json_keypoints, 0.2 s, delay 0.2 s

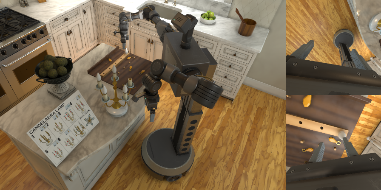R 332 -698 140, 0 0 -100, -27 -96 0, 55. L 359 360 441, 0 0 -100, 0 -100 0, 110. Base. Camera 582 1066 1341, -17 -67 -73, -98 21 4
{"right": {"points": [333.0, -698.2, 259.9, 342.6, -661.7, 140.0, 322.2, -733.6, 139.8]}, "left": {"points": [359.5, 360.0, 561.2, 359.4, 295.1, 441.2, 359.5, 425.1, 441.2]}, "base": [0.0, 0.0, 0.000]}

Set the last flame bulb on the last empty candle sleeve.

{"right": {"points": [309.9, -725.3, 247.2, 317.3, -689.1, 127.1, 303.1, -762.5, 127.3]}, "left": {"points": [360.0, 360.8, 561.2, 359.9, 295.8, 441.2, 360.0, 425.8, 441.2]}}
